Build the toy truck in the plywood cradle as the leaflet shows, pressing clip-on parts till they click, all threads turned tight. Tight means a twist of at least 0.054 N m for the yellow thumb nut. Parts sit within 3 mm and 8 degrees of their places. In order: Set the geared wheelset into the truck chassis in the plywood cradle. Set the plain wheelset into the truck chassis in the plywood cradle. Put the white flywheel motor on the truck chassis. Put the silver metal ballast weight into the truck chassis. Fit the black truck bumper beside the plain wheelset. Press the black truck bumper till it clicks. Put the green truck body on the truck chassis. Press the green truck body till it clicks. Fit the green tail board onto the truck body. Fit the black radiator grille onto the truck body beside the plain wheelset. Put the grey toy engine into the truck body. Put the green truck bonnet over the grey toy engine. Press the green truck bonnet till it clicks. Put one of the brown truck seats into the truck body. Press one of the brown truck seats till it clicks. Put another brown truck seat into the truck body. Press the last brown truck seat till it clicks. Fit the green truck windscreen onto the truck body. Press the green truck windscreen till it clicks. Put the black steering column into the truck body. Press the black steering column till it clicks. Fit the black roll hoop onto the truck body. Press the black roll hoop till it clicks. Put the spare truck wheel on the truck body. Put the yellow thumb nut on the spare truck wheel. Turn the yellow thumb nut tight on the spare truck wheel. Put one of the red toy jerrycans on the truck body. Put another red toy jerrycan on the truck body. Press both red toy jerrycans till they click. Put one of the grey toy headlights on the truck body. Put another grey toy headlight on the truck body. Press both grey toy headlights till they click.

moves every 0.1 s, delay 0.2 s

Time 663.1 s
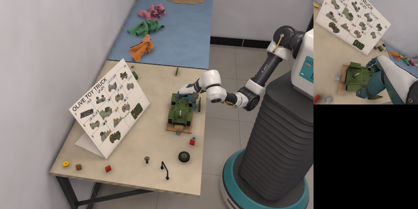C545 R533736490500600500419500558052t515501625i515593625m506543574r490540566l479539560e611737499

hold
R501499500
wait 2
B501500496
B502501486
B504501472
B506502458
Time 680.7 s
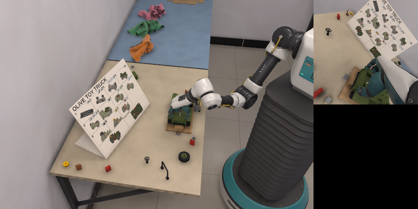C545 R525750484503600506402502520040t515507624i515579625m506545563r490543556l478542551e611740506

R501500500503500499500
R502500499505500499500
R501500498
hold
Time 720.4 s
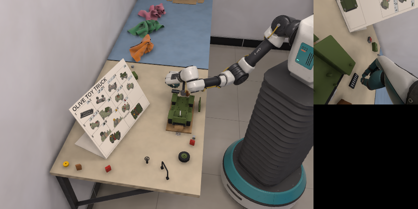C545 R523762555513587547404500527000t515537624i517551626m506543574r490540566l479539559e612740553

R504496501495482501500t500502499i500498499
R505496501494481501500t500505498i501495498m500500499r500500499l500500499
R504495501493481500500t500505498m501500497r500500497l501501498
R503495501493481499500t500506499i500499500
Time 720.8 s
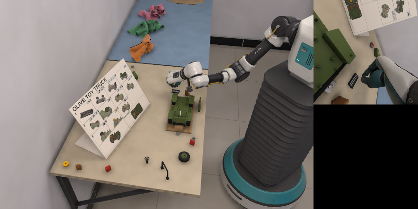C545 R524762555504590544400500508000t515538625i517550625m506543574r490540566l479539559e616742560

R503496502493480499500l500500499
R504496502494481499500t500505499i500501500r500501500
R504496501494481499500t501505498i501497499
R504496501494481498500i501497499r500501500l500500499
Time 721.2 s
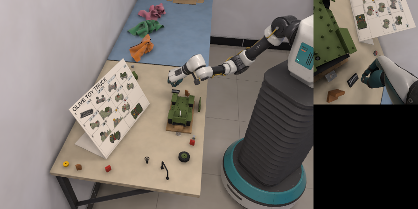C545 R525760556492594534402500478000t515539625i517551625m507543571r490540563l479539557e619739580

R503496501493481497500t500503499i500501500l501500500
R503495501494481497500t500504499i500499500m500500501r500500501
R503495501494481497500
R503496502494481496500t500505498l500500501
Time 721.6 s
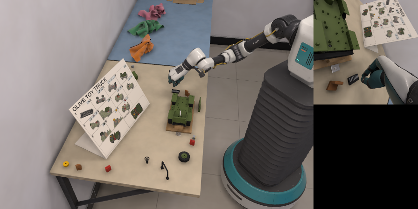C545 R525760556488596524412500453000t515538625i517550625m507543572r490541563l479539557e619730597

R502496502494481496500t500506498i500496498m500500499r500500499l500500499
R501496502495481496500m500500498r500500498l500501498
R501496501495480496500m500500497r500500497
R501496501495480495500i501496499
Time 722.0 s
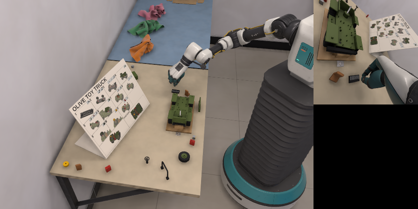C545 R526759556488598514425500434000t515540624i517551625m507543572r490541564l479539557e617719608

R501496502496481495500t501504499m500501498l500500499
R501496501497481494500
R502496501497481494500
R502496500497481494500
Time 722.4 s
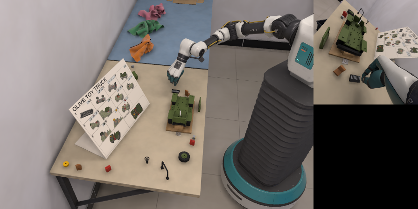C545 R527758557492600505449500414000t515540624i517551626m507544568r490541561l479540555e612707613

R502496500498483495500
R502497499498486496500i501496499
R502497500499490497500
hold
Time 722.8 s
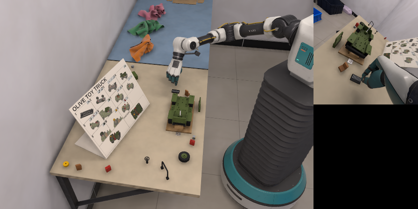C545 R527757556498600501469500405000t515540624i517551626m507544568r490541561l479540555e608708610

R501498500500499499500
hold
R501498499t500504498
Ri500497499
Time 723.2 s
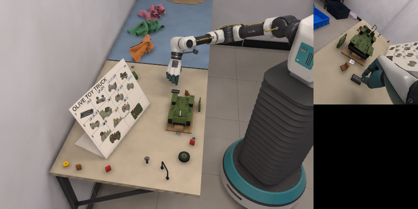C545 R527757557500600500475500403000t515540624i518551626m507544568r490541561l479540555e606710607

Rt500500499i500503501
Rt499485503i498516503m500500501
Rt499469503i497537502m500499503r500500502l500500501
Rt500456500i498545498m499499505r500499503l500500502
Rt501464497i499539495m499500505r500499503
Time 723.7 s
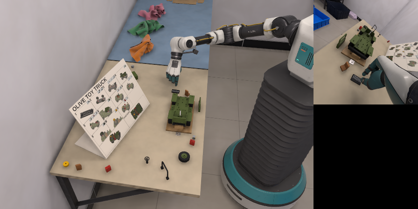C545 R527757556500600500475500403016t514525627i516567629m507544570r490541561l478540555e606710606

Rt501477496m500500502l500500502
Rm500500501r500500502
Rl500500502
Rt500503501i500497501l501499502
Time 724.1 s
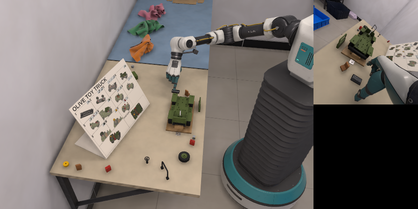C545 R527757556500600500475500403069t515489623i515604624m506543574r491540564l478540558e606710606

Rt500513502i500489502
Rt500516500i500488501
Ri500491500
Rt500508494i500495498
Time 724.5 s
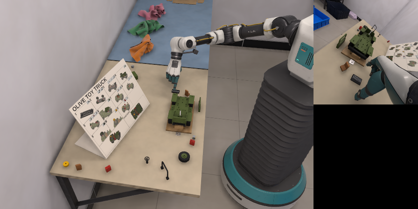C545 R527757556500600500475500403058t515496625i515596627m506543574r491540566l479539560e606710606

Rt501510488i500492489
Rt501510484i501489483
Rt501510488i501491484
Rt500505494i501491492
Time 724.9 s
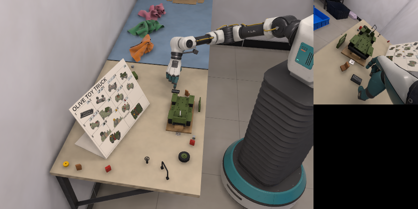C545 R527757556500600500475500403034t516513613i515581616m506543574r491540566l479539560e606710606

Rt500503498i500497498
Rt500503499
Rt501510497i501492497m500500498r499501499l500500498
Rt500502500i500498499m500501500r499500500l500500499
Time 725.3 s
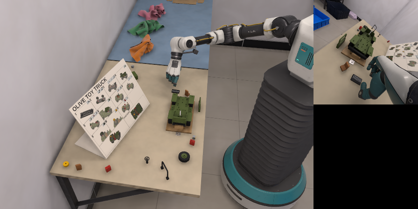C545 R527757556500600500475500403025t516519606i516575608m506543574r491540566l479539560e606710606

Rt501509498i502489497m500500499r500500499l500500499
Rt500498501i499502501m500500501r500500501l500500501
Ri499503502
Ri499505502
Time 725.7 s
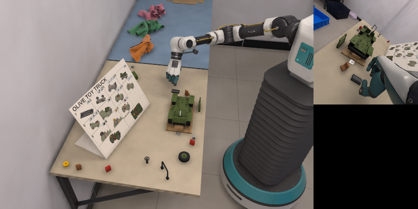C545 R527757556500600500475500403013t517527605i518567606m506543573r490540565l479539559e606710606

hold
hold
R501509500
R501521500
R500530500
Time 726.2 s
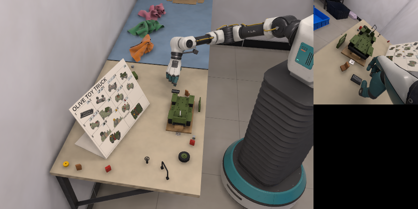C545 R527757556500600500475500403020t517523606i517572608m506543574r490540566l479539560e606710606

R499531500500500501500
R500526499
R501519499
R501513500
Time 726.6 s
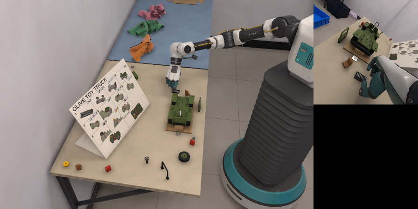C545 R527768557500600500475500403020t517523606i517572608m506543574r490540566l479539560e607716602

R501510500
R501506500
hold
hold
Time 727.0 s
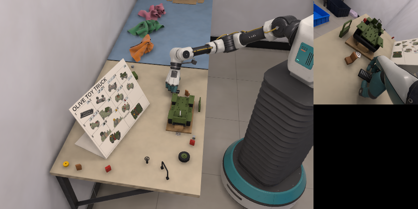C545 R527775556500600500475499403020t517523606i517571607m506543574r490540566l479539560e608720598

Rt501504501i501496501
hold
Ri500496501
Rt500503500i500495501
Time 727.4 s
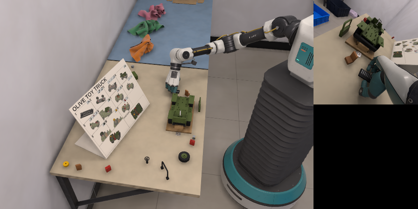C545 R526775556499600500475499403016t517525607i518568607m506543574r490540566l479539560e608720598

Ri500495500
Rt500503500i500495500
Rt500499500i500499500
Rt500501499i500498499m500500499r500500498l500500499
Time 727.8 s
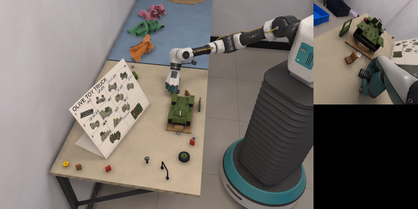C545 R526775556499600500475499403012t517527607i518564608m506543574r490540566l479539560e608720598

R502500500t500502499i500497499m500500497r500500497l501500497
R502496500t501504499i501496499r500500497
R502492501m500500497r500500497l501501497
R502489500m500500497r500500497
R502488500t500503499i501495499m500500497r500500497l500500498
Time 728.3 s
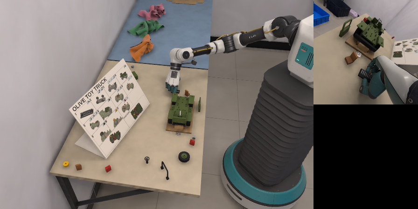C545 R527775556500600500475500403011t518528606i518564608m506543571r490540563l479539557e608720598

R501487500m500500497r500500497l500500498
R501487500
R501488499i500495498m500500497r500501498l500501498
R501488499
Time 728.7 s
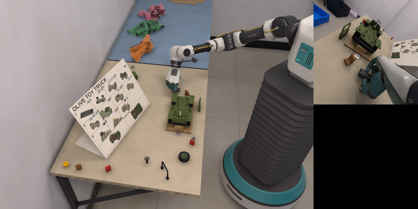C545 R527771557500600500475500403010t518528607i518564608m506543567r490540560l479540554e608718600

R501486500
R501485500m500501499r500501499l500501499
R502490500
hold
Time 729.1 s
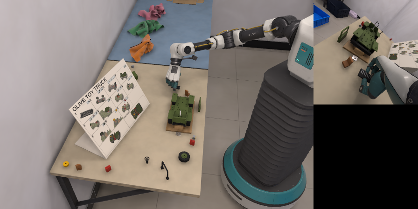C545 R527766557500600500475500403010t518528607i518564608m506544565r490541558l478541552e607716602

R501498499
hold
hold
hold
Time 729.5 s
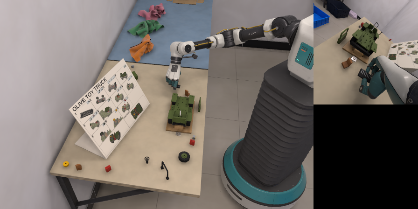C545 R527765557500600500475500403011t518528607i518564608m506544564r490542557l478542552e607715603

hold
hold
R500498500
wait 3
R502487499
